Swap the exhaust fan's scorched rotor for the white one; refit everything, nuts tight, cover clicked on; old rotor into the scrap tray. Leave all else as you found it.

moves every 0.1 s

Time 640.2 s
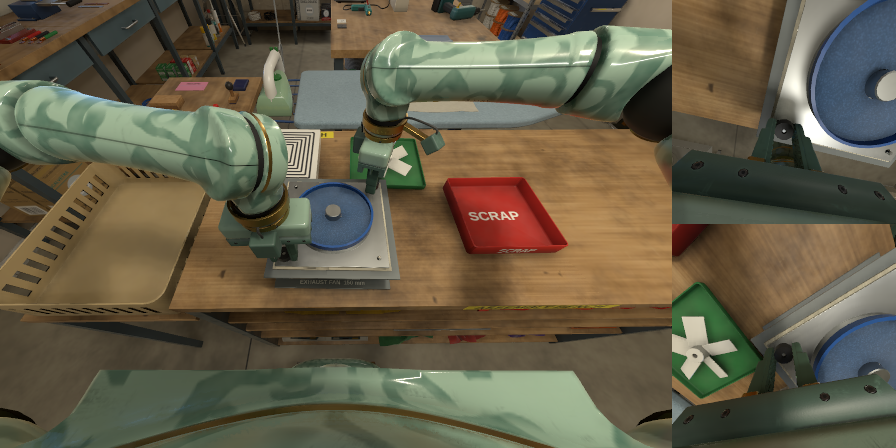C556 R521586330500600501476501403023e586523301 L479586289500600500599499513024e407529299

R500500499499437500500 L500499501500438500500
R500500499499437500500 L500499501499437500500
R500500499499437500500 L500499501499437500500e502480498
R500500500499438500500 L499499501500437500500
R500500500499438500500 L499499501500438500500
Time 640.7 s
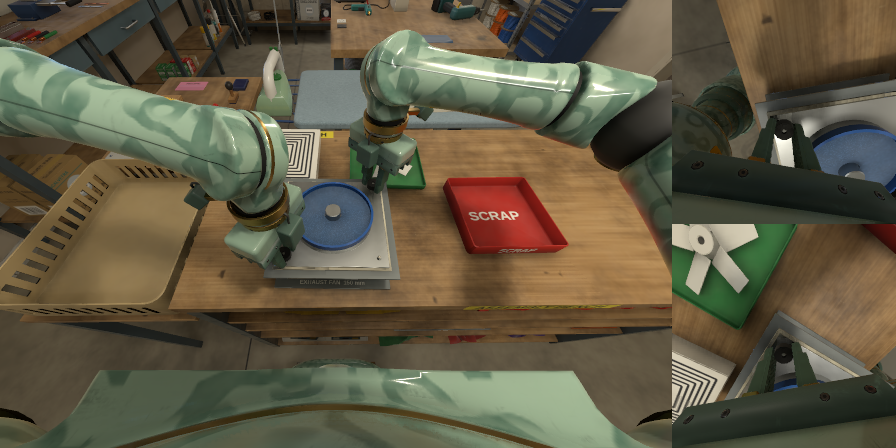C556 R521585330500600501577501436023e587533301 L479586289501600500531500595024e408517298

R500500500499437500500 L499499500500437500500
R500500500499437500500 L499499500499437500500
R500500500499438500500 L499499500499438500500e507481496
R500500500500438500500 L499499500499438500500
R499500500500437500500e494522498 L500499500499437500500
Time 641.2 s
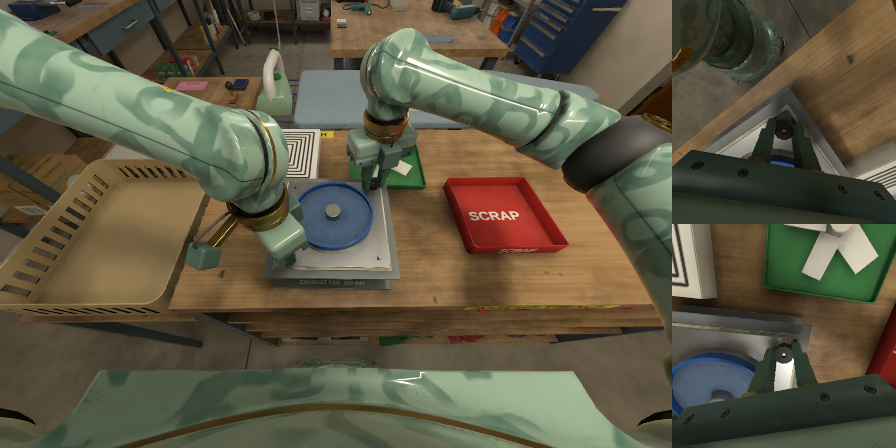C556 R521585330500600500591500542023e586543300 L479586289501600500428500569024e411506296

R499500500500437500500 L500499500499437500500
R499500500500438500500 L500499500499438500500
R499500499499446500513 L500499500499446500512
R499500499500487500500 L500499500500487500500
R499500499500533500500e503493501 L500499499500533500500
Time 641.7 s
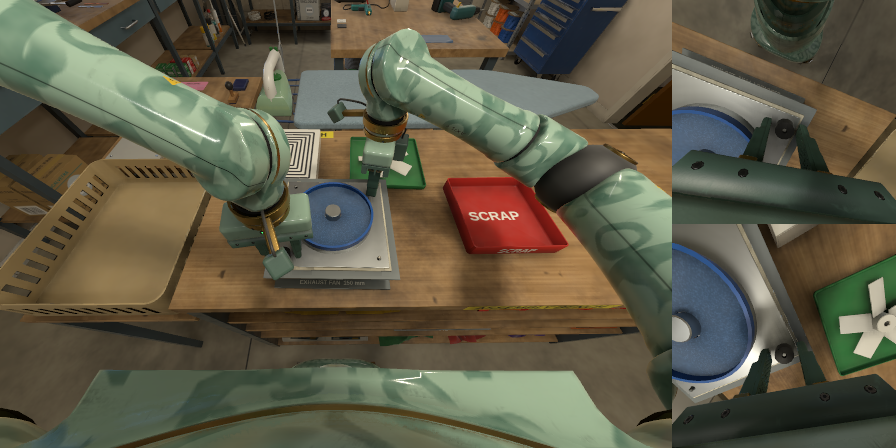C556 R521586330500600500528500596036e583551299 L479586289500600500400500491036e415497293

R499500500500558500500 L500499499500558500500
R499500500500562500500 L500500499500562500500
R500499500501562500500 L500500499500562500500e491525506
R501499499501563500500 L500500499500563500500
R500499499500563500500 L499500500500563500500
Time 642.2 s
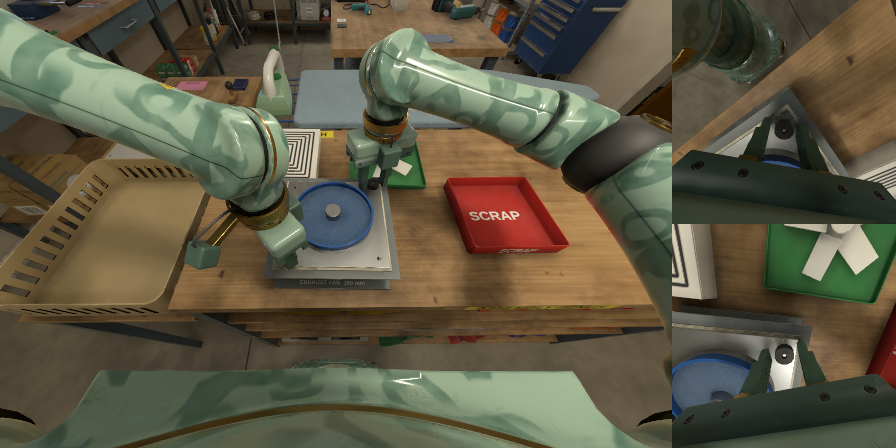C556 R521585330500600500595500531036e586541300 L479585289500600500436500577036e410508296

R500499500500562500500 L500500500500562500500
R500499500500562500500 L500500499500562500500
R501499499500563500500 L500500499501562500500
R500499499500563500500 L500500499501562500500
R500499500500562500500e499484499 L500500499500562500500e497524503
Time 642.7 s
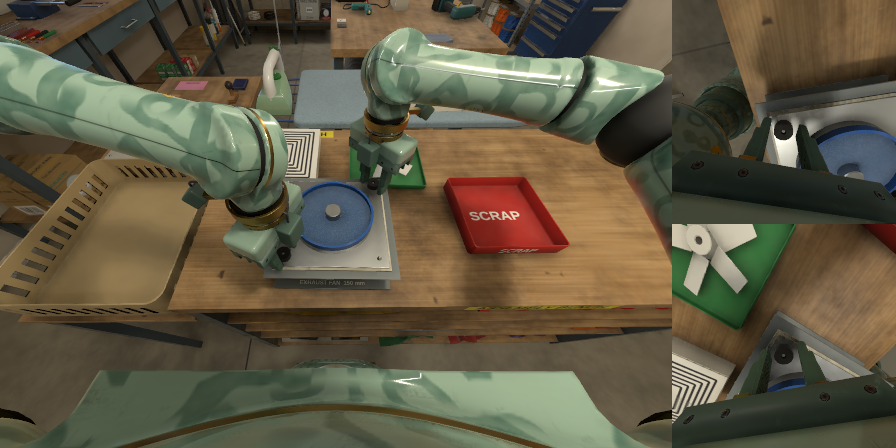C556 R521585329500600500560500420036e587530300 L479585289500600500551500586036e408519298

R500499500500562499500 L500499500500563500500
R500499500500562499500 L500500500500563500500
R500500499501562500500 L500500499501562500500
R500499499501562500500 L500500499501562500500
R501499499500563500500 L500500499500562500500
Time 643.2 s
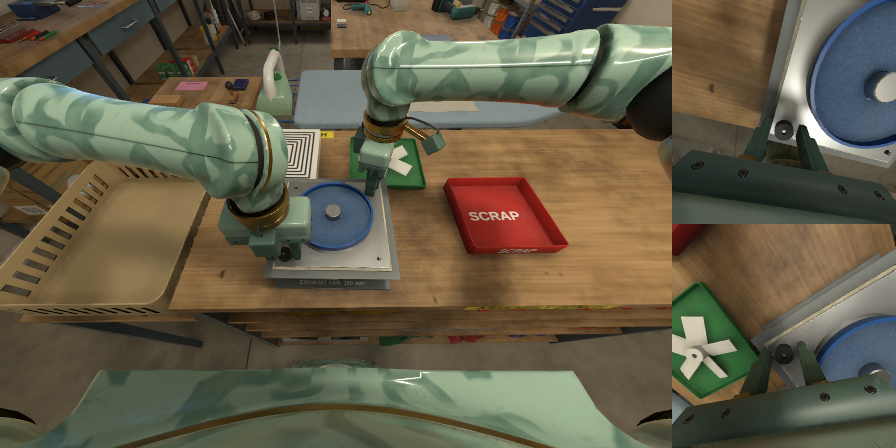C556 R521586330500600500465500406036e586521300 L479586289500600500600500502036e407531299

R500499500500563500500 L500500499500563500500e501525500
R500499500500562500500 L500500500500563500500
R500499500500562500500 L500500499500562500500
R500499499500562500500 L500500499500562500500
R500499499501558500500 L500500499500558500500e503523498
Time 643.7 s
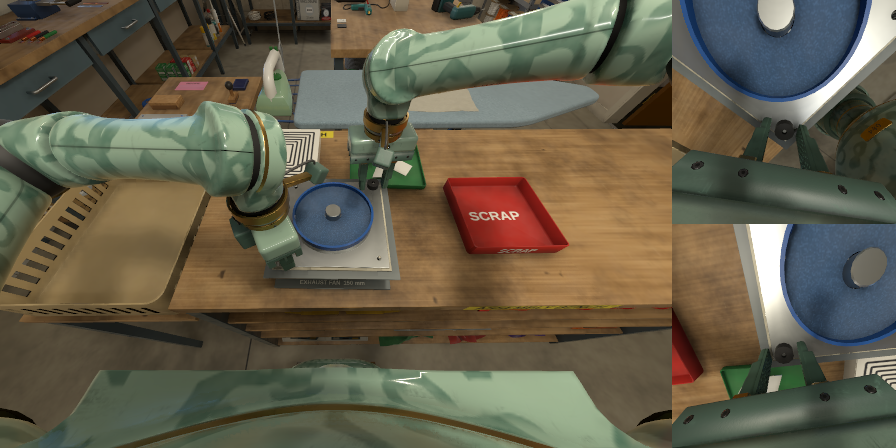C556 R521586330500600500400500502036e583510299 L479586289500600500535500406036e408542298

R500499500501538500500 L500500500500537500500
R500499500500515500500 L500500500500515500500
hold
L500499499
R500500499500495500464 L500499499500495500464
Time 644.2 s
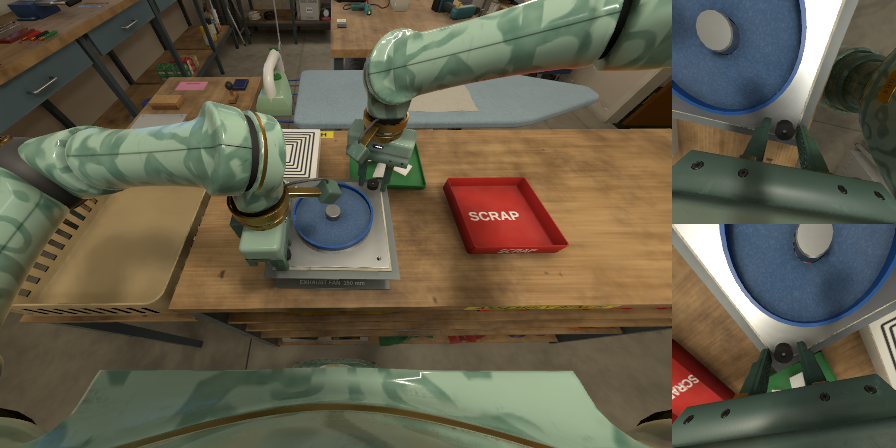C556 R521586330500600500406500535036e581507298 L479586289500600500501500400036e408546298

R500500499500475500500 L500499499500475500500
R500500499500452500500 L500500500500452500500
R500500499500440500500 L500499500500440500500e496479501
R500500499499437500500 L500499500500437500500
R500500499499437500500 L500499500500437500500
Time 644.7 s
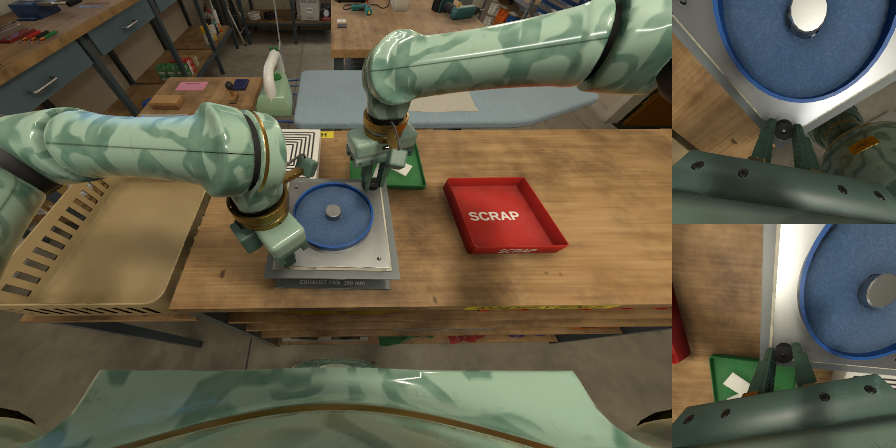C556 R521586330500600500409500458023e585515300 L479586289500600500572500431024e407538298

R500500499499438500500 L500499500500437500500
R500500499499438500500 L500499500500437500500
R501500499499437500500 L500499500500437500500e500480500
R501500499499437500500 L500499500500437500500
R501500499499438500500 L500499500500437500500
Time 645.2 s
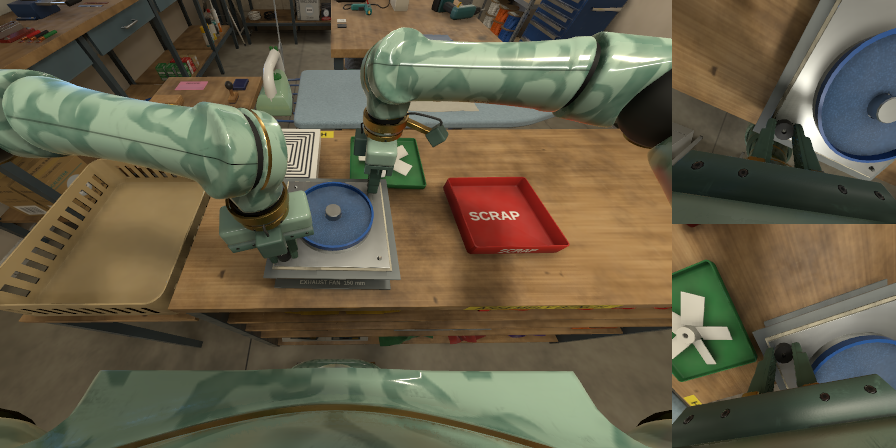C556 R521585330500600501499501400023e587525300 L479585289500600500594500535024e407526298

R501500499499438500500 L500499500500438500500
R501500500499437500500 L500499500500438500500
R501500500499437500500 L500499500500438500500
R500500500499438500500 L500499500500437500500
R500500500500438500500 L500499500499437500500e503480496
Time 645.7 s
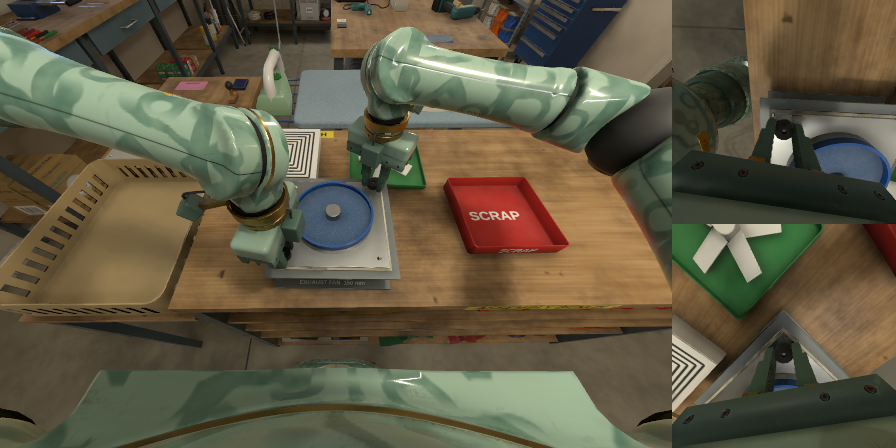C556 R521585330500600500584500446023e587535301 L479585289500600500520500598024e409514297

R500500500500438500500 L500499500499438500500
R500500500500438500500 L500499500500438500500
R500501500500437500500e496522501 L500499500500437500500
R499500500500437500500 L500499500500438500500
R499500499500438500500 L500499500500438499500
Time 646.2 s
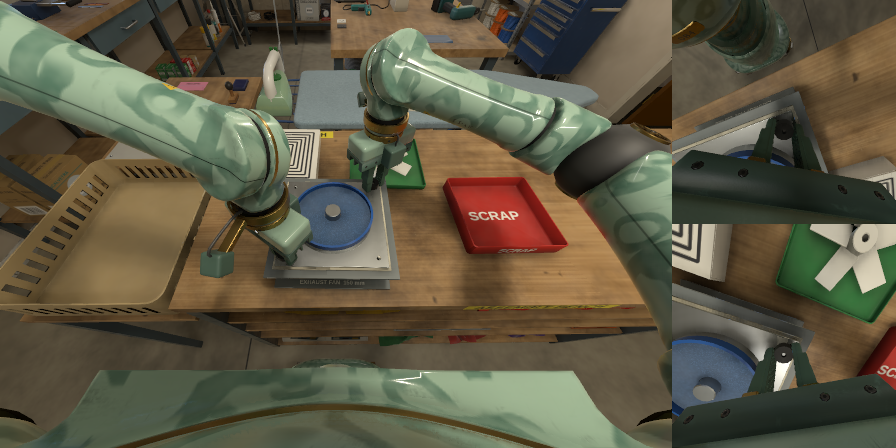C556 R521585330500600500579500561023e585545300 L479586289500600500414500551024e412503295

R499500499499438500500 L500499500500438499500
R499500499499441500500e492520497 L500499500500442499500
R499498500500462500500 L500497500500463500500
R499496499500485501500 L500495500500485500500
R499496499
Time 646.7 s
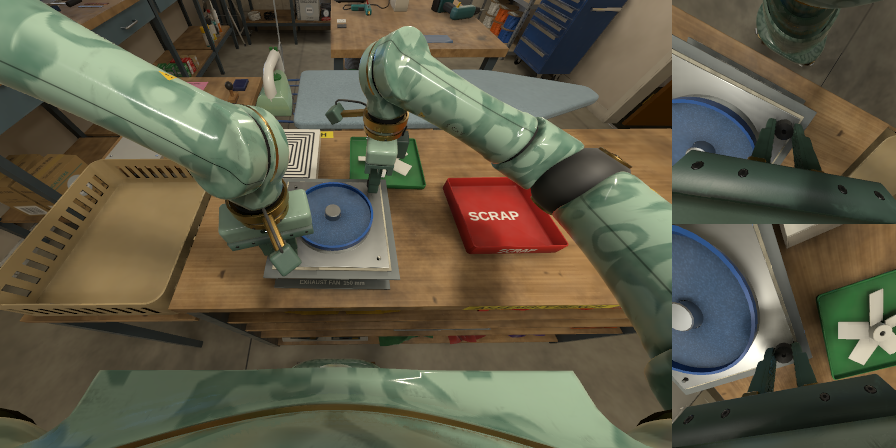C556 R521585330500600500513500599023e583552299 L479585289500600500403500476024e415495292

hold
hold
hold
R499486499 L500486500
R501474497 L497473502
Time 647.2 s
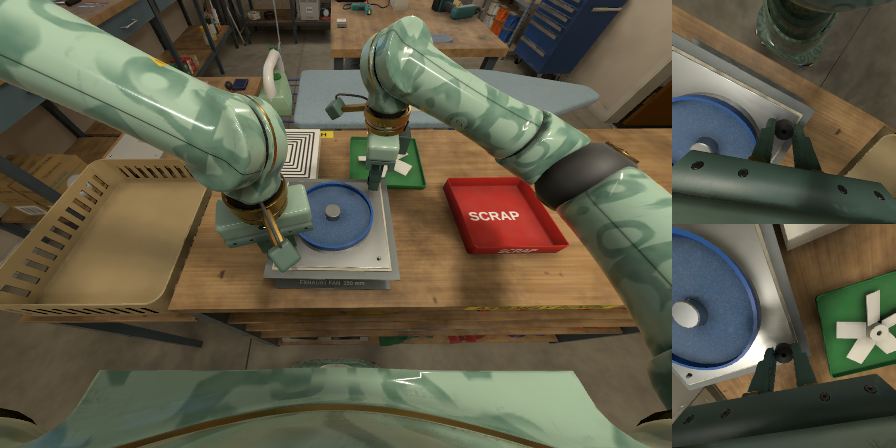C556 R521581330500600500512500599023e583550299 L479581289500600500403500475024e415493291

R510470484e518467501 L485471512
R521478469e532471494 L471479522
R528488459e539482487 L461491531
R531497455 L458504533
R531506455 L463524528
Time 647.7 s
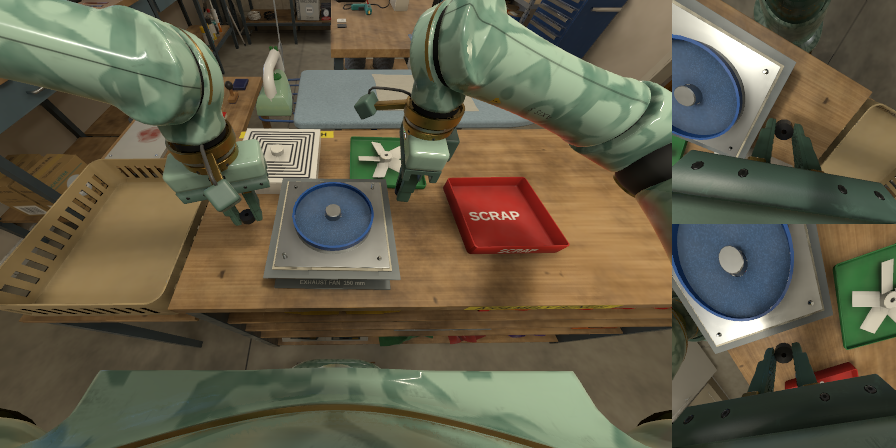C556 R533574312499600501512499599023e598539295 L462576302501600500403501475024e398495282

R530515457 L471540522
R526528463 L478550517
R522539469 L483553514
R518546474 L489550508
R514547478 L494542503
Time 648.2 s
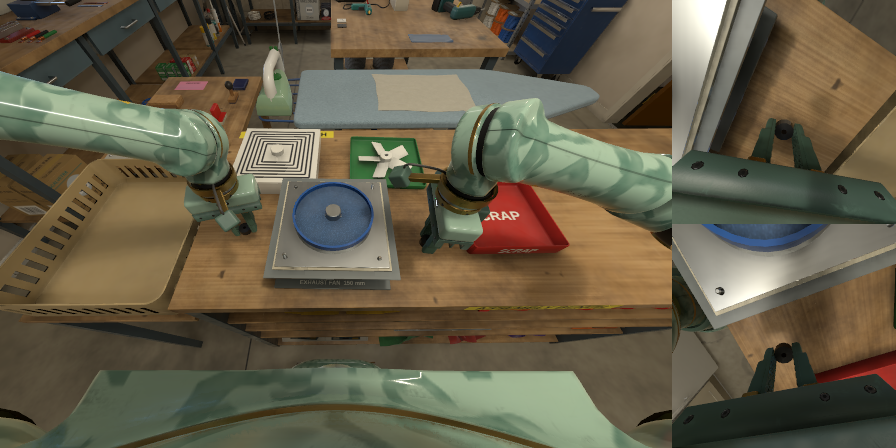C556 R545591296500600500513500599023e613550283 L454600310500600500403500475024e393512286

R509544485 L498530500
R505538492e503532480 L500519499
R502528497e500525485 L500510499
R500518499
R500508500
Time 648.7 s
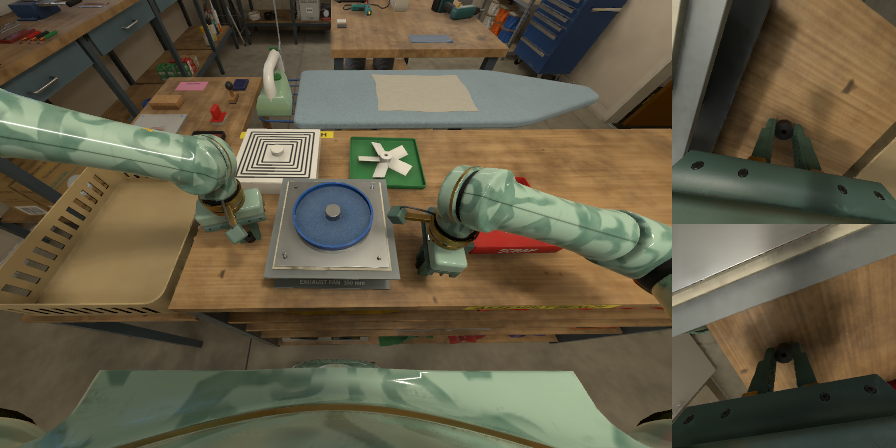C556 R546607293500600500513500599023e615565274 L453607310500600500403501476024e393517289

hold
R500502500
hold
R500502500500500500517 L500501500500500500516
R500500500 L500500500
R500499500 L500498500
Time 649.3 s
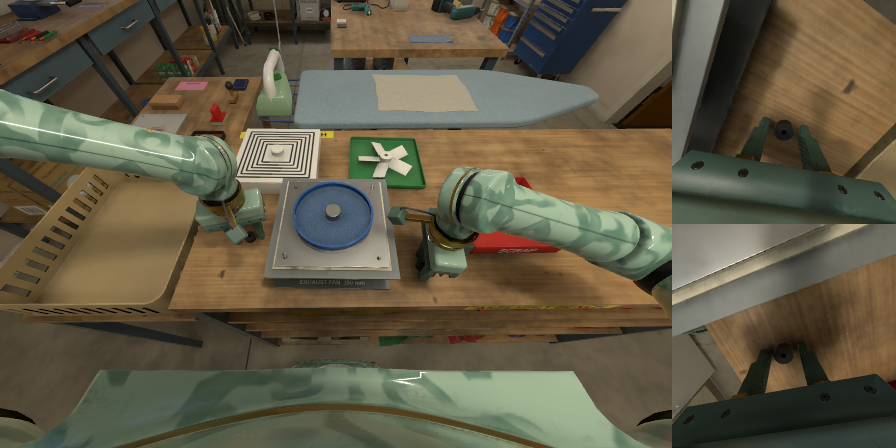C556 R546607293500600500513500599039e615565274 L453607310500600500403501475040e393517289

hold
R500496499 L500496499
R500485500 L500485500
R501473501500504500500 L501471500500501500506
R505467505500520500500 L506457499500503500500
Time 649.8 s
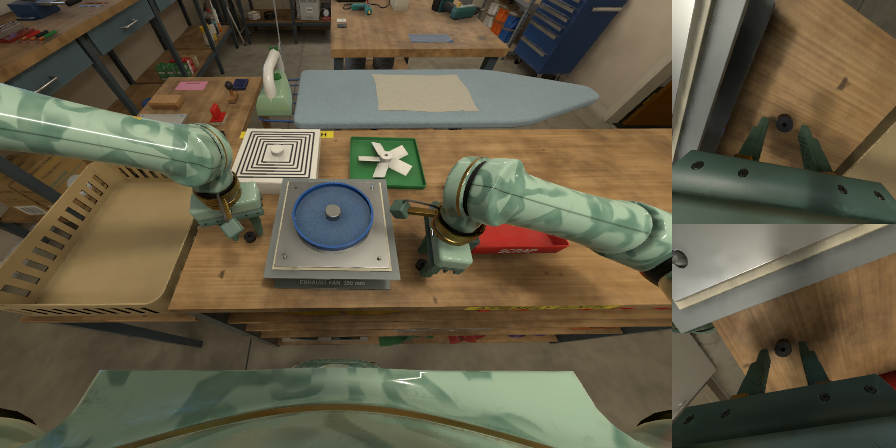C556 R546601293500600500515500599040e615560276 L453601310500600500403501476046e392513287

R511468509500538499505 L512450499500506500500
R516471513500548499500 L519448500499507500500
R518473515500550500500 L526451500499508500500
R519474516500550500500 L537460499500508500500
R520475517500550500500 L546471498500508500500
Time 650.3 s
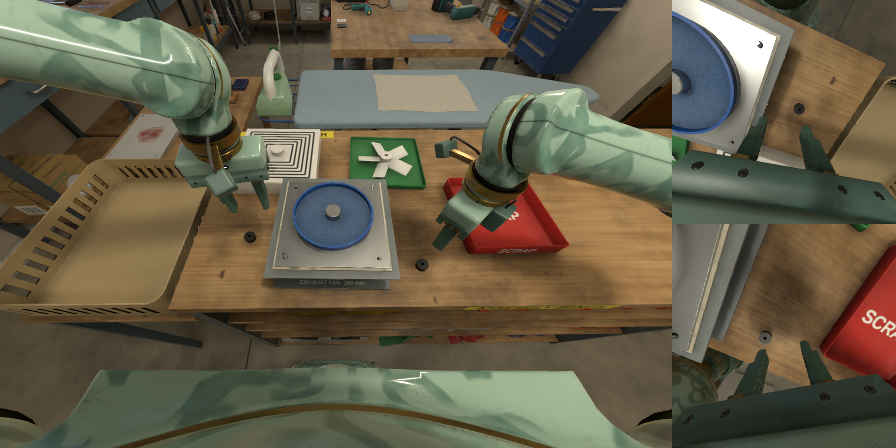C556 R554586300500600500581500559045e621543276 L465577310501600500401501488046e400499286

R520476518500550500500 L552481499500508500500
R520476518500550500500 L555487500500508500500
R520476518500550500500 L555492499500508500500
R520478518500548499500 L553495499500507500500
R519484516500542499500 L543500499500506499500
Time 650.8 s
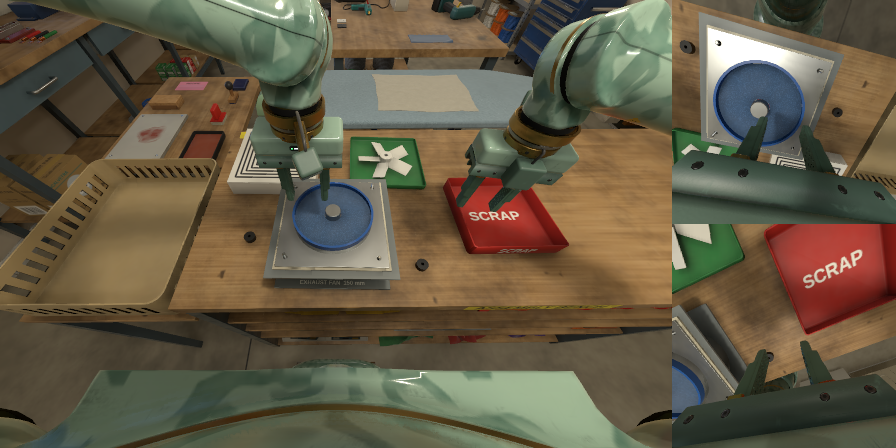C556 R565574309500600500596500473045e625531272 L492570309499600500400499502046e425493294

R515491513500534499500 L530504499500504499500
R508496507500520500500 L514505500
hold
L500500500
hold
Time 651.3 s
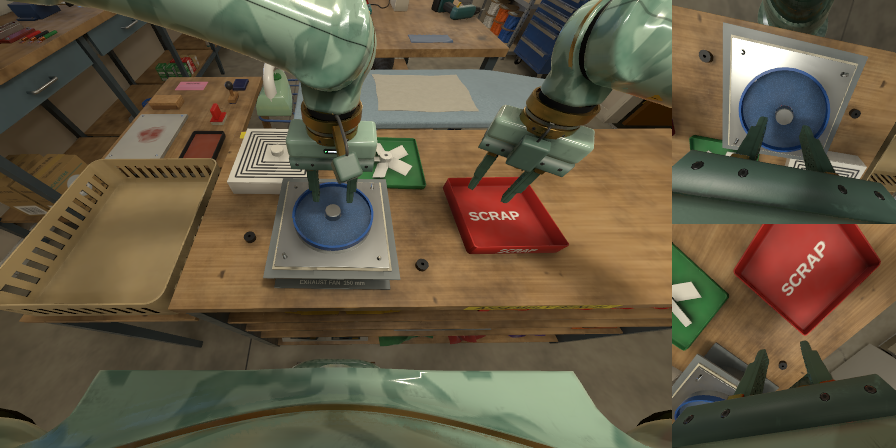C556 R569572313500600500583500444045e626528270 L500571309500600500400500506046e432495296

L500501500
L500509500
L499518500
L499521500
L499519500
